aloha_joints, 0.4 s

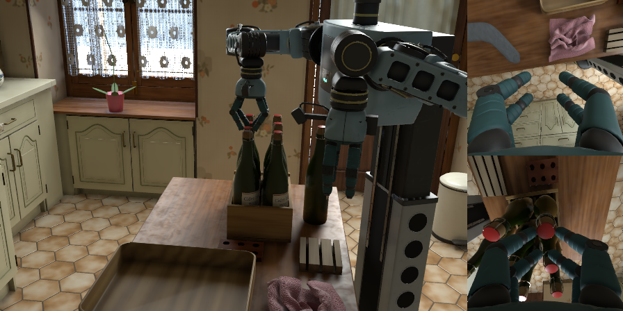R joints 83 53 -81 140 90 -96 113, 304 -137 332, 0 0 -100, 90 -44 0, 25, tips 18 -19 131, 19 22 131, -19 12 129, -19 -11 129. L joints 117 108 -99 125 -86 109 -102, 306 441 393, 0 0 -100, -52 -86 0, 38, tips 19 27 131, 19 -27 131, -19 -27 131, -19 26 131. Torso joints 795. Base. Camera 677 1157 724, -23 -91 -34, -97 24 1
[2.050, 1.876, -1.722, 2.181, -1.508, 1.899, -1.787, 0.34, 0.019, 0.027, 0.131, 0.019, -0.027, 0.131, -0.019, -0.027, 0.131, -0.019, 0.026, 0.131, 1.442, 0.926, -1.409, 2.448, 1.562, -1.668, 1.968, 0.22, 0.018, -0.019, 0.131, 0.019, 0.022, 0.131, -0.019, 0.012, 0.129, -0.019, -0.011, 0.129, 0.795, 0.000, 0.000, 0.000]

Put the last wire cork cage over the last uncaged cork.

[2.050, 1.876, -1.722, 2.182, -1.508, 1.899, -1.787, 0.34, 0.019, 0.027, 0.131, 0.019, -0.028, 0.131, -0.019, -0.026, 0.131, -0.019, 0.026, 0.131, 1.430, 0.925, -1.421, 2.445, 1.543, -1.660, 1.965, 0.25, 0.018, -0.022, 0.131, 0.019, 0.024, 0.131, -0.019, 0.014, 0.129, -0.019, -0.014, 0.129, 0.795, 0.000, 0.000, 0.000]
